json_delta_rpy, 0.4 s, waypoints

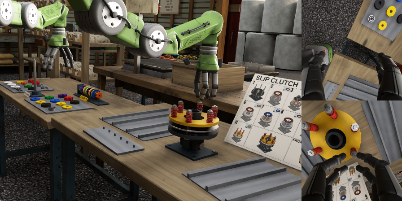R 632 -335 1013, 0 0 -100, 73 69 0, 24, tips 18 -21 146, 18 20 147, -18 18 146, -18 -18 146. L 623 416 1036, 0 0 -100, 100 9 0, 126, tips 19 74 147, 18 -74 147, -18 -74 146, -18 74 147. Base. Camera -482 -799 1250, 83 52 -22, 54 -84 6

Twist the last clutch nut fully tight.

{"right": {"position": {"x": -104.0, "y": -15.9, "z": 2.7}, "rotation": {"roll": 0.3, "pitch": 0.1, "yaw": 15.1}, "thumb": {"thumb_x": 0.2, "thumb_y": 0.3, "thumb_z": 0.0}, "index": {"index_x": 0.0, "index_y": -0.6, "index_z": 0.1}, "middle": {"middle_x": 0.0, "middle_y": 1.5, "middle_z": 0.4}, "ring": {"ring_x": 0.0, "ring_y": -0.7, "ring_z": 0.1}}, "left": {"position": {"x": -0.9, "y": 0.0, "z": 0.6}, "thumb": {"thumb_x": -0.2, "thumb_y": -0.7, "thumb_z": 0.8}, "index": {"index_x": 0.0, "index_y": 0.7, "index_z": 0.1}, "middle": {"middle_x": 0.0, "middle_y": -0.1, "middle_z": -0.1}, "ring": {"ring_x": 0.0, "ring_y": 0.6, "ring_z": -0.5}}, "base": {"forward": -0.1, "left": -0.1, "turn_left": 0.0}}
